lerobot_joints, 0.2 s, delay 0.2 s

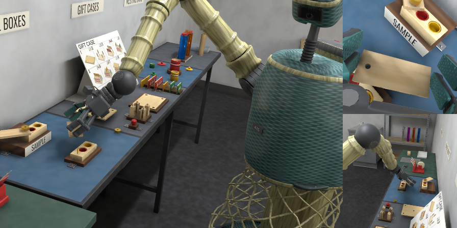R joints 137 19 27 108 59 37 110, 880 -155 893, 74 -8 -67, -11 -99 -1, 103. Torso joints 469. Base. Camera 1142 1048 1485, -43 -81 -39, -90 42 14
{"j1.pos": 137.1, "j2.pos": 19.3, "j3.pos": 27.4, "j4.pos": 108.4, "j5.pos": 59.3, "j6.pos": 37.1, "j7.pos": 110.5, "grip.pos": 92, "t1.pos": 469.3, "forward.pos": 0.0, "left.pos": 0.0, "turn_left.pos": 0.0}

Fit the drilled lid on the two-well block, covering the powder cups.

{"j1.pos": 132.9, "j2.pos": 7.7, "j3.pos": 30.6, "j4.pos": 99.1, "j5.pos": 79.2, "j6.pos": 55.4, "j7.pos": 120.2, "grip.pos": 85, "t1.pos": 468.9, "forward.pos": 0.0, "left.pos": 0.0, "turn_left.pos": 0.0}
